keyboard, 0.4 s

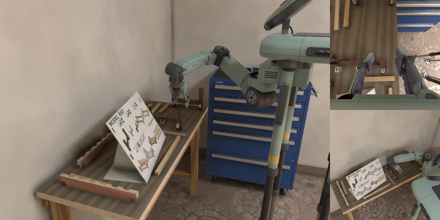R 85 486 1388, 19 85 49, 93 0 -36, 54. Base. Camera 660, -1 36 93, 100 2 0

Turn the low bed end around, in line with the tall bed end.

> a19 r6 s34 k1 e1
